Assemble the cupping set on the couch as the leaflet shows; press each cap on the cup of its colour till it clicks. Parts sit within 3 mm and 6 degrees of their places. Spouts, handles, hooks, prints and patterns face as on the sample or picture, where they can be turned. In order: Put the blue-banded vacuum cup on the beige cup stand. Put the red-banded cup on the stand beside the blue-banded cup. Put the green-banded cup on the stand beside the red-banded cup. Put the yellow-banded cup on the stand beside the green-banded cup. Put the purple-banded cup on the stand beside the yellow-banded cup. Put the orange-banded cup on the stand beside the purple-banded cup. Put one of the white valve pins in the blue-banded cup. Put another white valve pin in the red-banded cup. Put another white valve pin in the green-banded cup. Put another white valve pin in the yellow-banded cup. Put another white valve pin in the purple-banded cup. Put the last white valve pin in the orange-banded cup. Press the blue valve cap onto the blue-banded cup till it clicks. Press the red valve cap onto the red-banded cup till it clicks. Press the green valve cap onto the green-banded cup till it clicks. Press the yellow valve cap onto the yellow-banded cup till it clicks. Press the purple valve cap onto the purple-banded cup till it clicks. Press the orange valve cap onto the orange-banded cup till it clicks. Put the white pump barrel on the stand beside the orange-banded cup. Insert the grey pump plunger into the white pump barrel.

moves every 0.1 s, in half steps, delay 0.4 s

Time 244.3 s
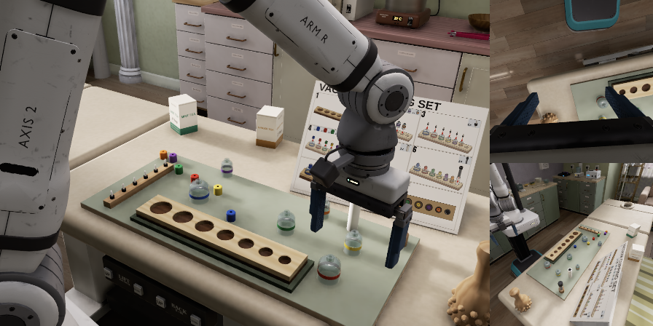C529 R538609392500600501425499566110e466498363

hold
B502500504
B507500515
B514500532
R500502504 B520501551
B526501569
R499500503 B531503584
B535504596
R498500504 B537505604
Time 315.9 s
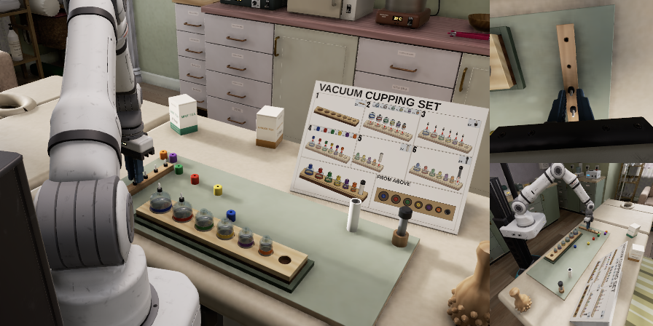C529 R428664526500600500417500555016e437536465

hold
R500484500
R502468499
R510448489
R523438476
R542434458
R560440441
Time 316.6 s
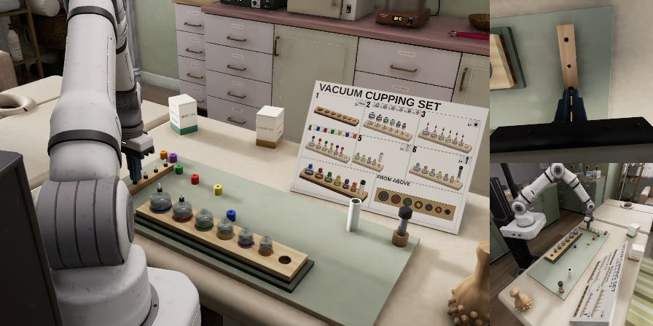C529 R428662527500600500417500555003e437535464

R573450429
R577458424
R579466423
R579470423
R579474423
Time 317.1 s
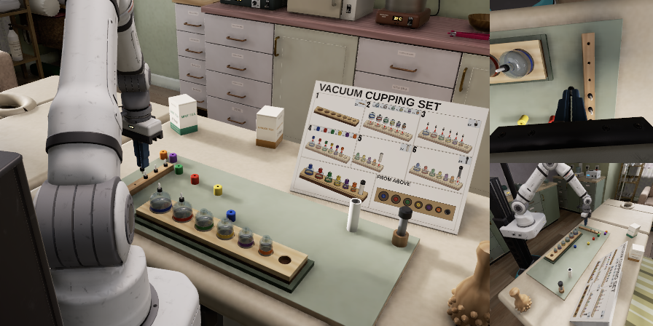C529 R437647517499600500417499555003e442522455

R581478422
R581484422
R581494422
R576510425
R568526432
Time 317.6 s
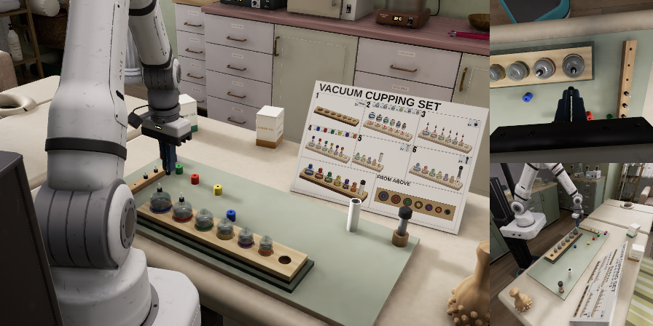C529 R457639498499600500417499555003e452510439

R547540454
R524542478
R507530493
hold
hold
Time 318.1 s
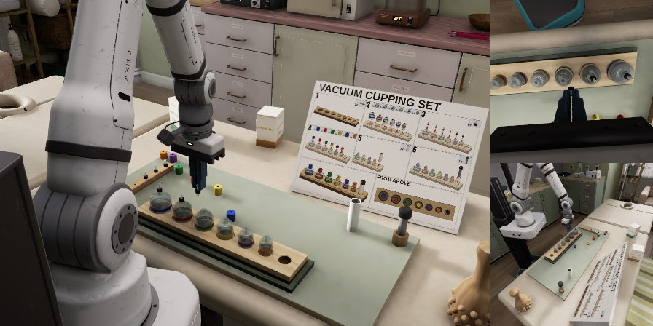C529 R476641479499600500417499555003e461505429

hold
hold
R500502500
R500506500
R500510500
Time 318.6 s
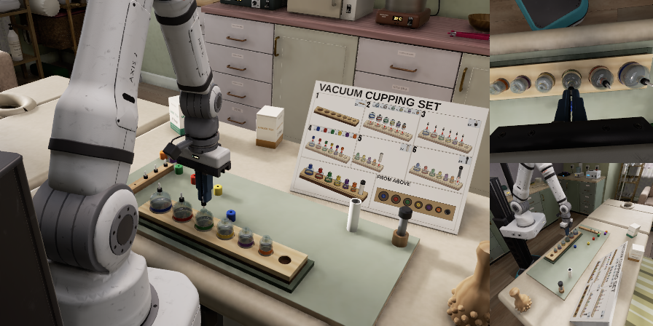C529 R478646477500600500417500555003e464507433

R500510500
R500510500
R500512500
R500512500
hold
hold
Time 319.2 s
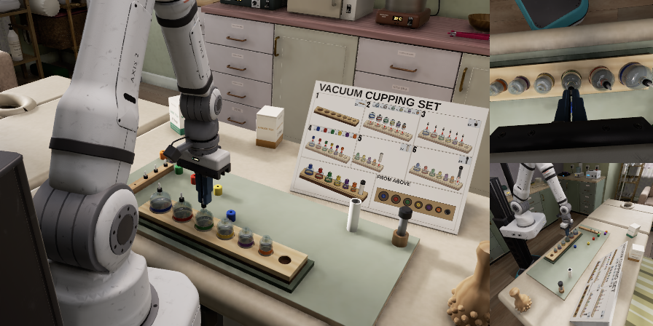C529 R478648477500600500417500555003e464508434

R500500500500500500517
hold
hold
hold
hold
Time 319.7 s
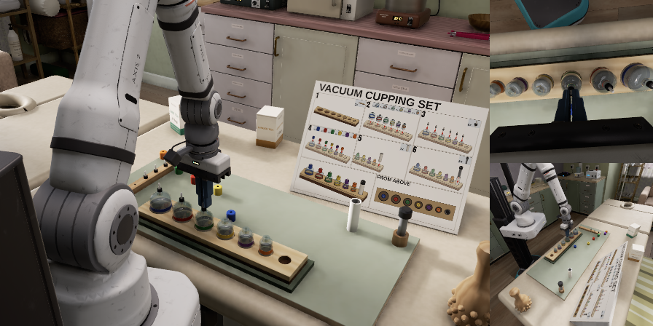C529 R478650477500600500417500555003e465509436

hold
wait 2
R500486500
R497472502
R488464515
R473466533
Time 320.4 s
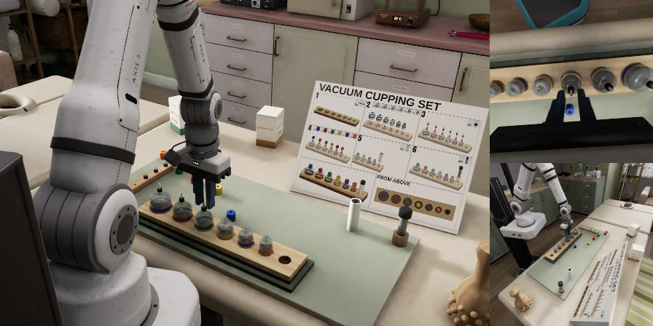C529 R478650477500600500417500555020e465509436

R456478558
R441490576
R433502586
R432508587
R432512587
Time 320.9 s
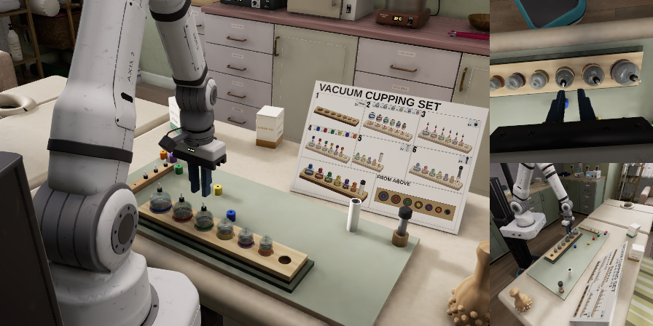C529 R474643482500600500417500555020e462506432

R432514587
R432516587
R433518586
R433520586
R433526586
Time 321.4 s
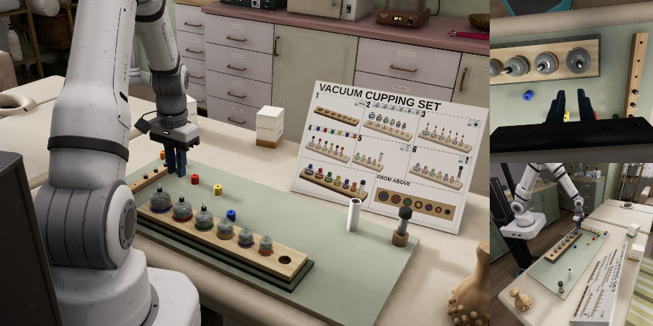C529 R457644503500600499417500555020e454513443

R436534582
R442540574
R459542551
R476538529
R492524510
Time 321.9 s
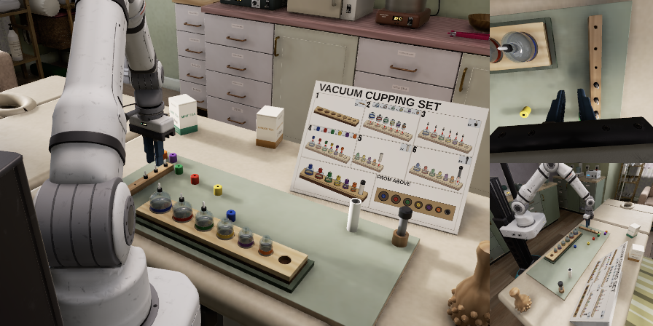C529 R440650525500600499417500555020e445525457

R498508504
R500500500
hold
hold
R500506500
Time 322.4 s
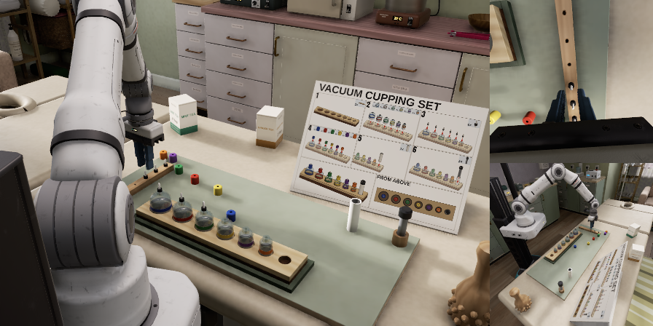C529 R433658535500600499417500555020e440537466

R500514500
R500522500
R500522500
R500516500
R499510498
R501506497
hold
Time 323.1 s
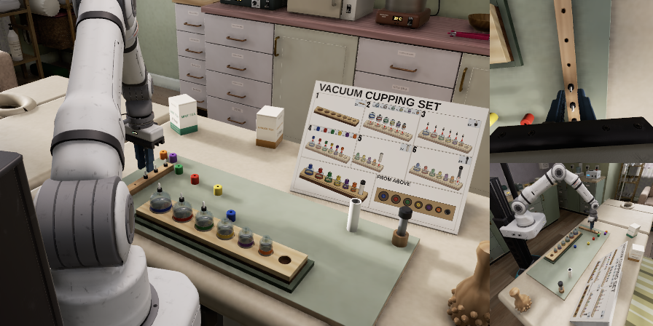C529 R433661535499600500417500555020e440539467

hold
R500500500501500502480
hold
hold
hold
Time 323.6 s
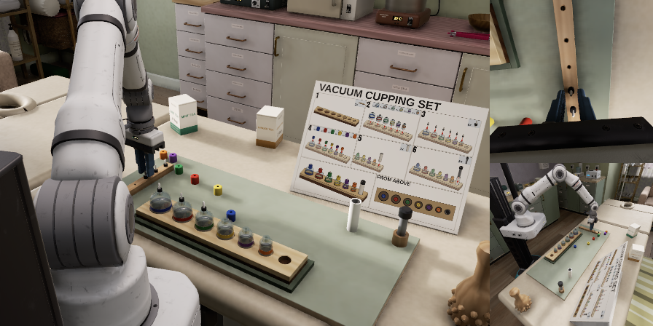C529 R433663535499600500417500555020e440540468

hold
hold
hold
hold
R500484500
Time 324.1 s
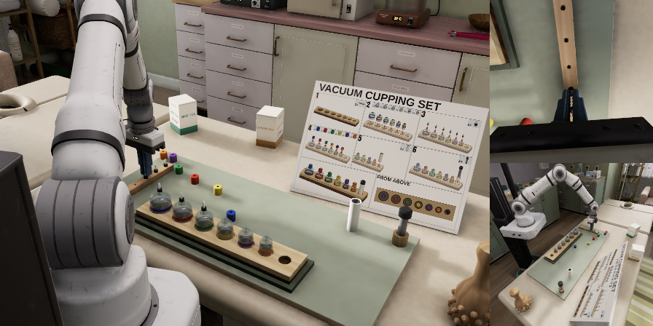C529 R433664535499600500417499555003e440540468

R503470498
R514460484
R530460465
R549458442499500498500
R564458425
R572462415
R575466416
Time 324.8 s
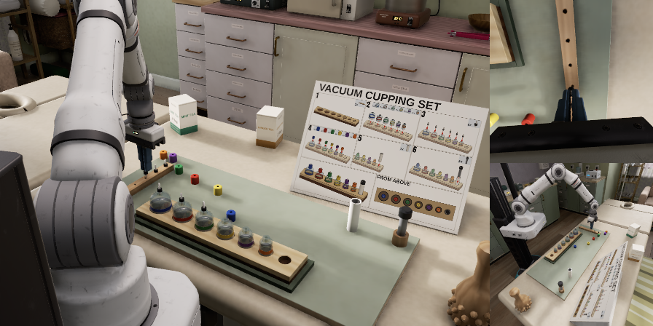C529 R434659534499600500417499555003e441536466

R574468414
R574468414
R576468413
R576470413
R576472413
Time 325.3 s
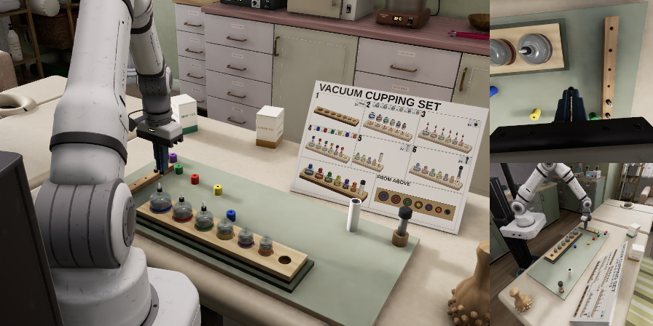C529 R448650518499600500417499555003e449521453

R576474413
R576478413
R576486413
R573504417
R566520424
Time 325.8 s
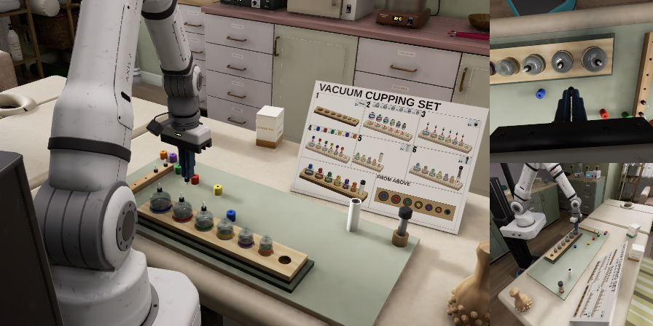C529 R468642494499600500417499555003e458509438

R546536448
R524542474
R507532493
hold
hold
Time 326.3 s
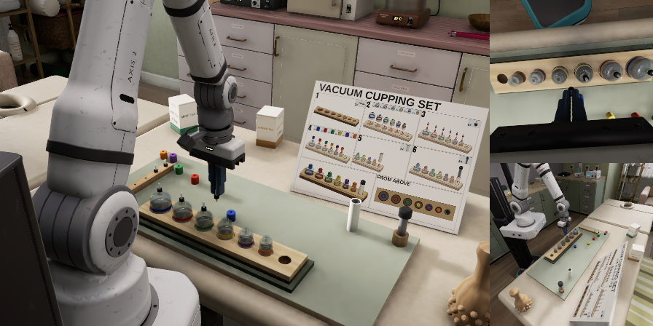C529 R485640474499600501417499555003e467504426

hold
hold
R500502500
R502504499
R502508499
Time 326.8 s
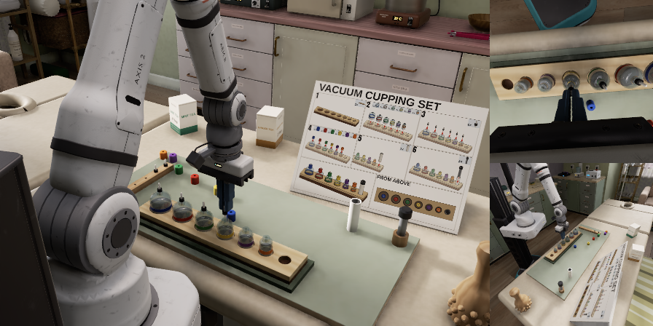C529 R490646469500600500417500555003e470506429

R500512500
R499512498
R499512498
R500510500
R500508500
hold
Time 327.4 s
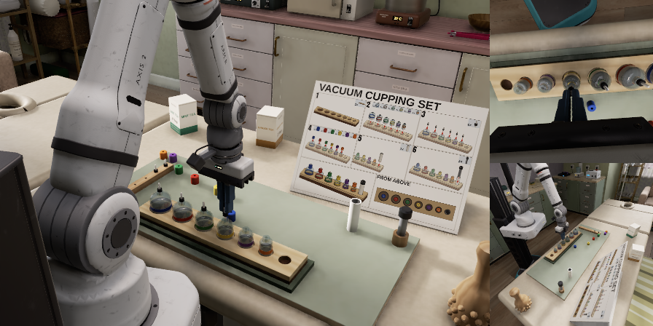C529 R490648469500600500417500555003e471507430

hold
R500500500500500500517
hold
hold
hold
hold
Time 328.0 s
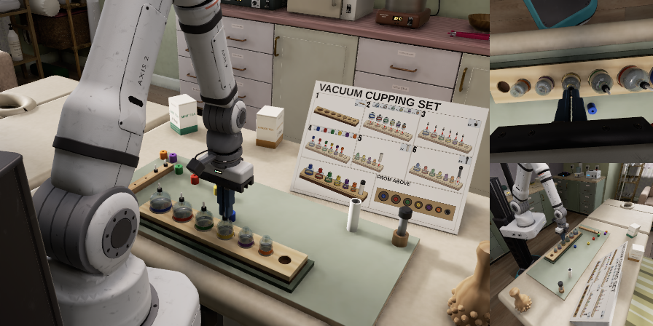C529 R490650469500600500417500555003e472508431

hold
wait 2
R500486500
R498472504
R487462517
R474466537
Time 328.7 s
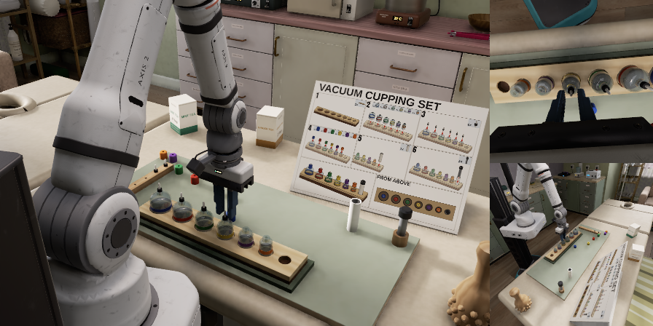C529 R490650469500600500417500555020e472508432

R457478564
R443492583
R433504593
R433508596
R434512595
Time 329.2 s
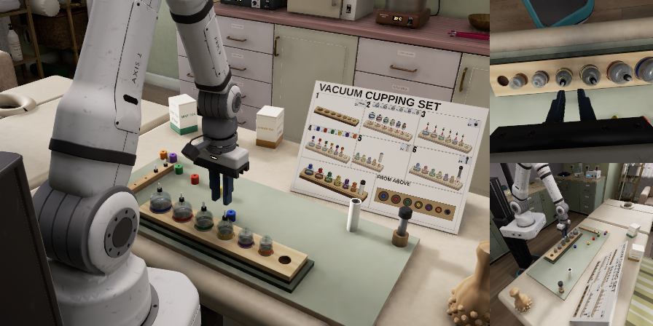C529 R486643474500600500417500555020e468505428

R434514595
R434516595
R434516595
R434516595
R434516595
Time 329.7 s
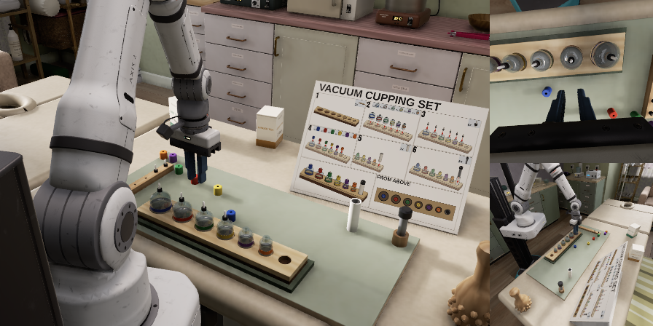C529 R470645498500600499417500555020e460511440

R434518595
R436522594
R437528591
R440532585
R455534563
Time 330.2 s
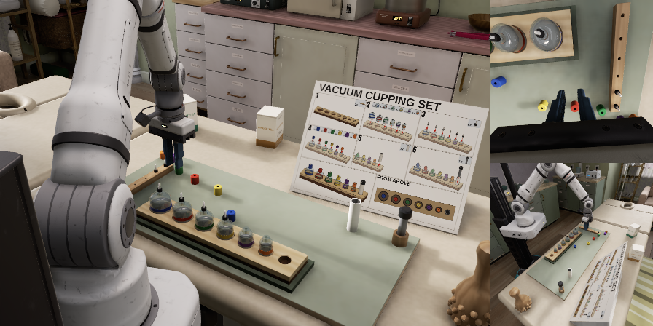C529 R453649522500600499417500555020e452523455

R471532541
R488520519
R497508507
hold
hold
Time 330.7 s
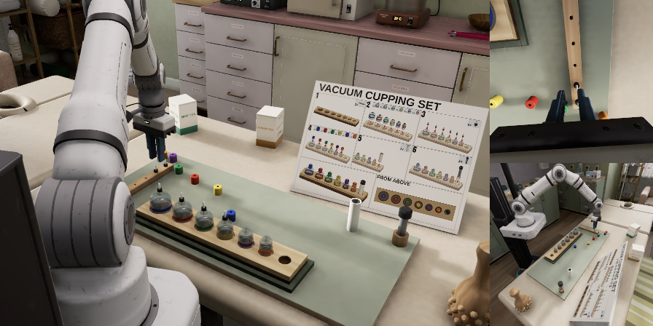C529 R439656542500600499417500555020e444539468

hold
R500506500
R499514498
R499520498
R500522500
R500518500
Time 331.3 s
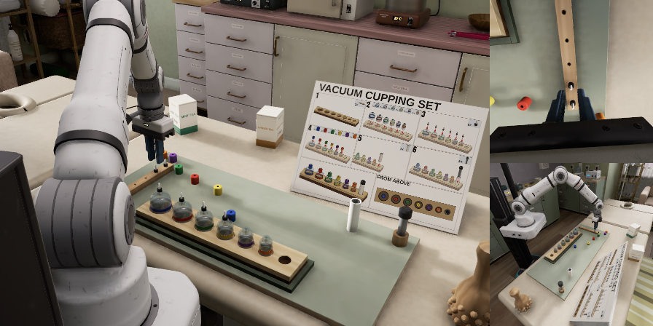C529 R438658543499600500417500555020e443543470

R500512500
hold
hold
R500500500500500500480
hold
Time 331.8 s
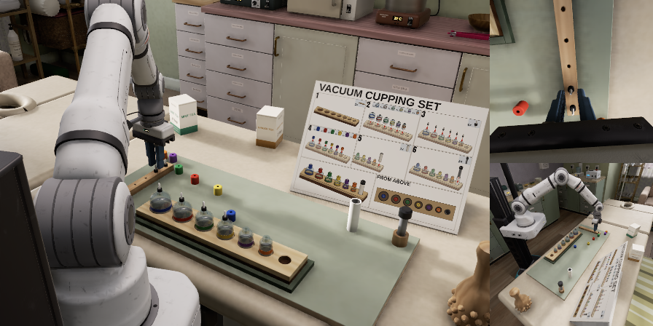C529 R438663543499600500417500555020e443545471

hold
hold
hold
hold
hold
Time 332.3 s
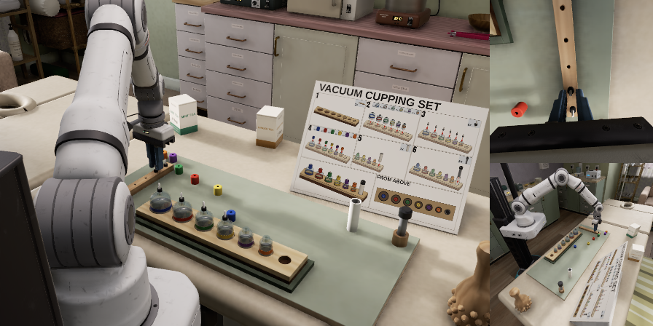C529 R438663543499600500417500555010e443546471

hold
R502486499
R502470496
R514460482
R529460463
R548464437
R563466419
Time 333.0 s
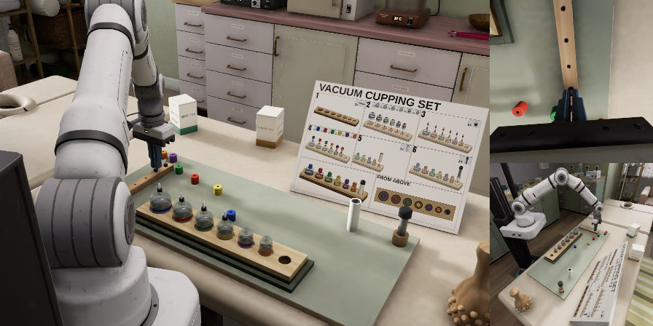C529 R438662543499600500417500555003e443545471

R570470407500500500500
R571472406
R571474406
R571476406
R571476406
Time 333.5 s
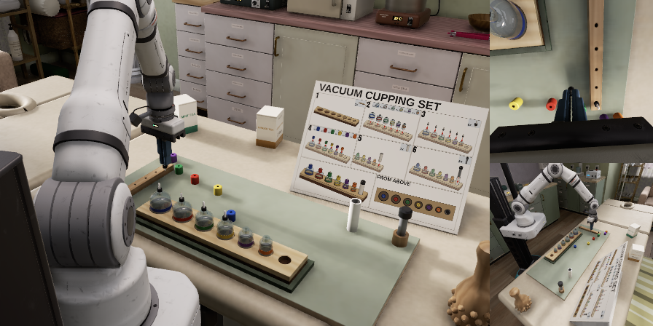C529 R449653530499600500417499555003e448532463

R571476406
R572476408
R574478407
R573478405
R571478406
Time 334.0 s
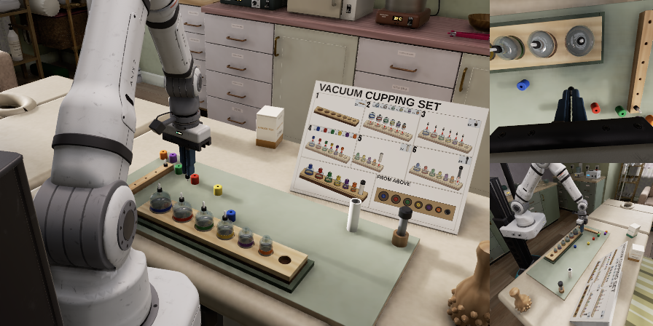C529 R467647506499600501417499555003e457517448

R571482406
R572488408
R572502408
R567514414
R548530437
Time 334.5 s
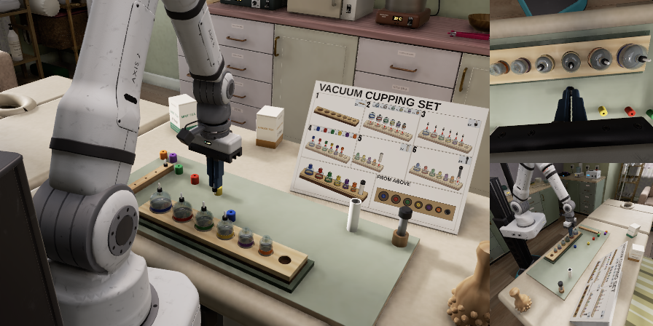C529 R483641485499600501417499555003e466507433

R528538466
R510530486
hold
hold
hold
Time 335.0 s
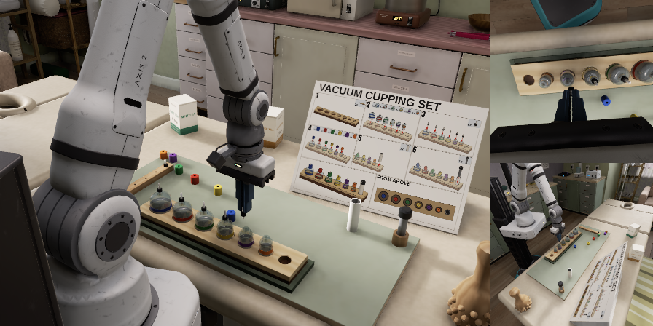C529 R500644462499600501417499555003e474504423

hold
hold
hold
R501504502
R501508502
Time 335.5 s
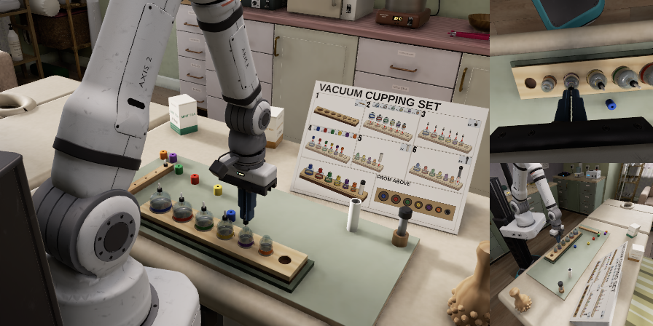C529 R501647461500600500417500555003e476506425

R501510502
R500512500
R500512500
R499512498
R500508500
hold
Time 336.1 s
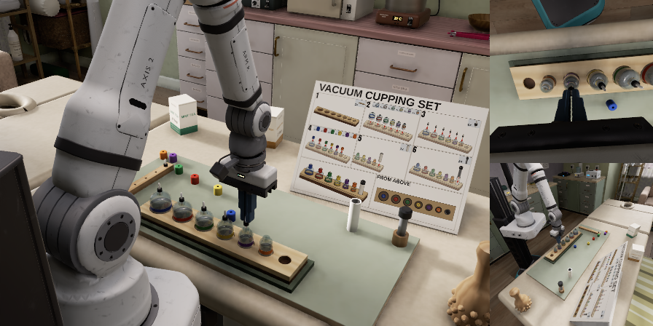C529 R501648462500600500417500555003e477507426

hold
hold
hold
R500500500500500500517
hold
hold
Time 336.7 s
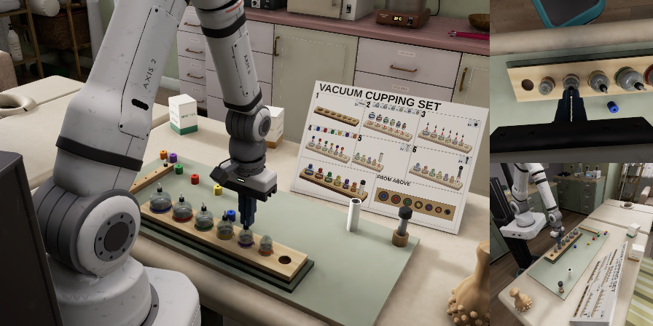C529 R501650462500600500417500555003e478508427

hold
hold
hold
hold
hold
R500486500
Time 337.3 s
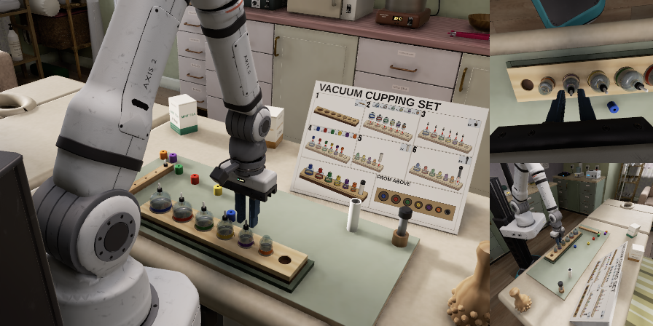C529 R501650462500600500417500555020e478508427

R497472502
R487464517
R475468539
R458480569
R443492590
R435504599
R436508601
R436514601
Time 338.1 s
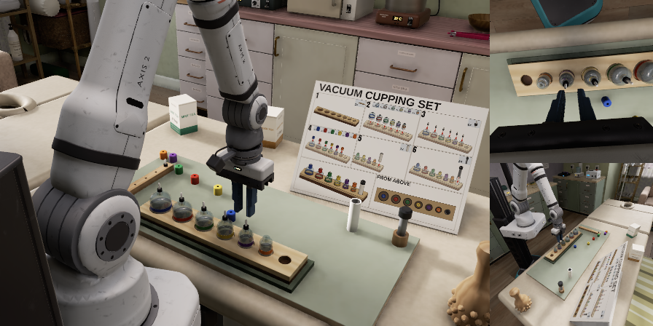C529 R499644465500600500417500555020e474505425

R436514601
R436516601
R436516601
R435516599
R435516599
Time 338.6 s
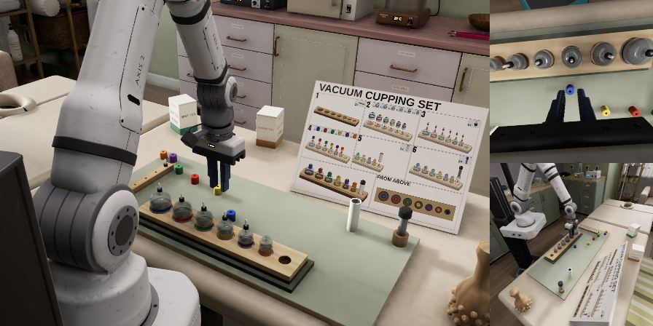C529 R484645489500600500417500555020e466511438

R437516600
R437516600
R437518600
R437518600
R436522598
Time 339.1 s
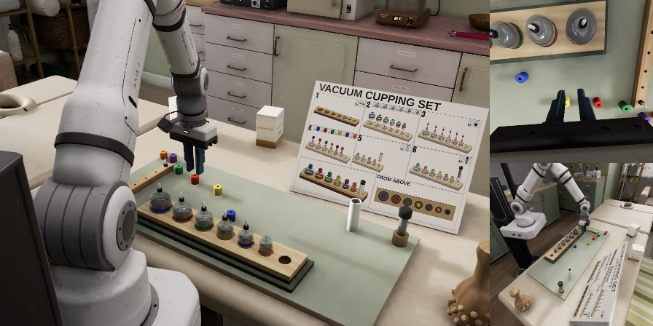C529 R469648512500600500417500555020e458521453

R440524594
R454526573
R470524550
R484516524
hold
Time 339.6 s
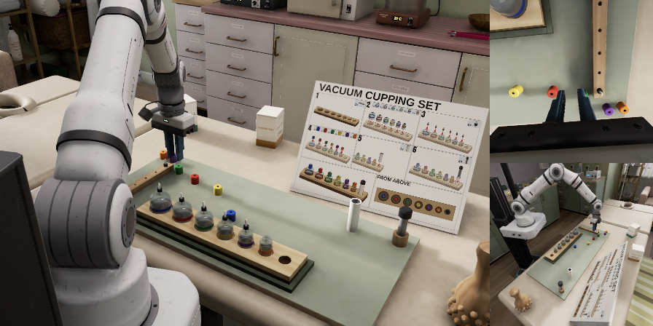C529 R453653538499600499417500555020e450538467

hold
hold
hold
R500506500
R500514500
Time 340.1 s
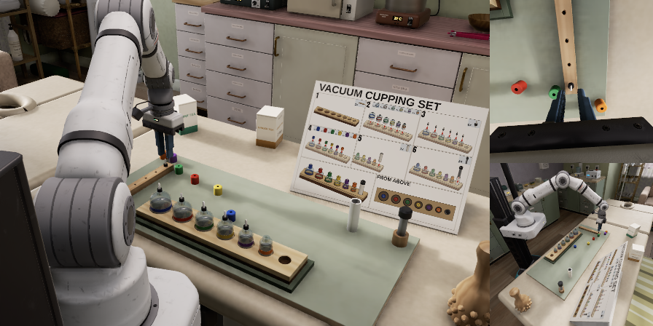C529 R444659552499600500417500555020e446549473

R500520500
R500520500
R500516500
R500512500
R500506500
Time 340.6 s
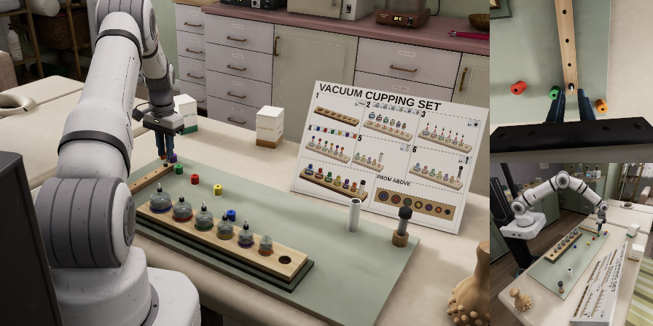C529 R444660552499600500417499555020e446550474

hold
hold
R500500500500500500480
hold
hold
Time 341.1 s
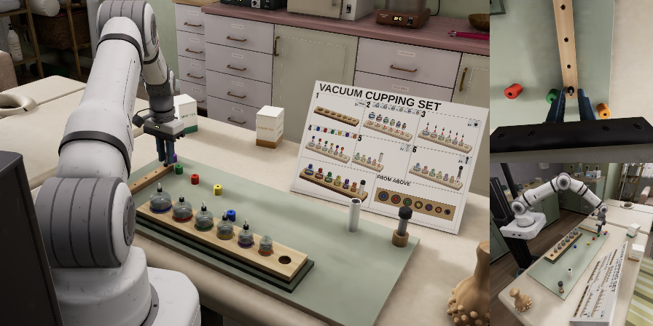C529 R444663552499600500417499555020e446552475

hold
hold
hold
hold
hold
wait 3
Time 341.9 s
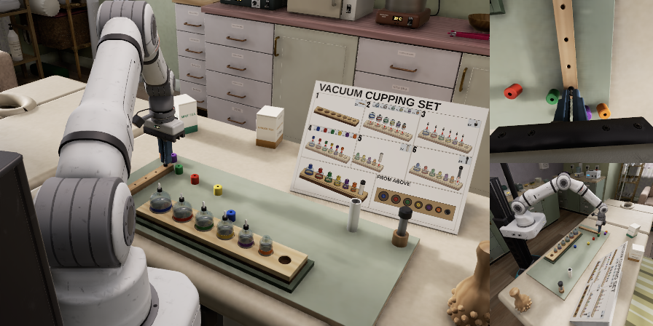C529 R444664552499600500417499555004e446552475

hold
R500484500
R502470496
R513460480
R529464459
R548464433
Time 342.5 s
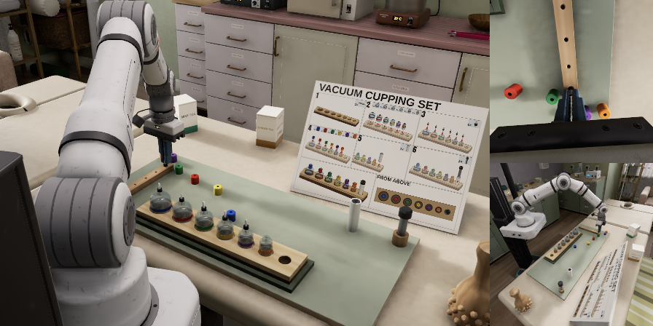C529 R444664552499600500417499555003e446552475

R559468414
R568472401
R570476400
R570478400
R570478400
